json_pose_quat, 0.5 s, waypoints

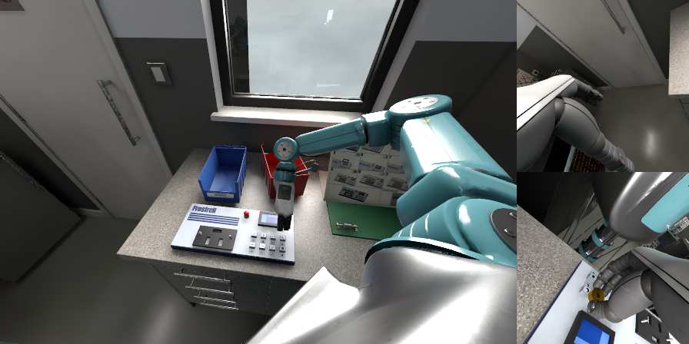R 304 -297 90, 0 -1 -100, -66 75 0, 16, tips 15 31 124, 24 63 125, 6 61 125. L 420 320 352, 0 0 -100, -100 0 0, 96, tips 15 12 123, 21 -106 124, 4 -106 125. Base. Head -37 41. Camera 105 -51 565, 60 -45 -66, -60 -80 0
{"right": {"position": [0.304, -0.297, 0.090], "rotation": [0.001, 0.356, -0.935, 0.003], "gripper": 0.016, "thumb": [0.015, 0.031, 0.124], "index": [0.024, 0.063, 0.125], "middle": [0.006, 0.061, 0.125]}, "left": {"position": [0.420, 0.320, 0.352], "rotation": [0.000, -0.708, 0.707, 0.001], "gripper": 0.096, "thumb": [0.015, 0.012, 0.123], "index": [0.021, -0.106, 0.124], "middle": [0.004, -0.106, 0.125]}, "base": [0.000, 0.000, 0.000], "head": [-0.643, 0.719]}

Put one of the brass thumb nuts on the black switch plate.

{"right": {"position": [0.367, -0.179, 0.089], "rotation": [0.000, 0.598, -0.801, 0.000], "gripper": 0.002, "thumb": [0.015, 0.043, 0.120], "index": [0.023, 0.058, 0.124], "middle": [0.006, 0.055, 0.123]}, "left": {"position": [0.419, 0.320, 0.352], "rotation": [0.000, -0.707, 0.707, 0.000]}}
